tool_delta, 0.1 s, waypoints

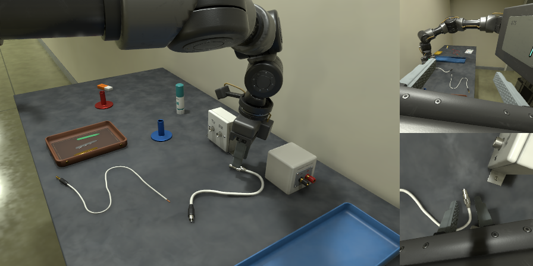R 93 413 612, -15 99 8, 45 0 89, 31. L -480 87 812, 63 7 -78, -77 22 -60, 110. Camera 452, 0 49 87, 100 0 0

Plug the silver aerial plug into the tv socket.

R497500521500501500497 L500500501
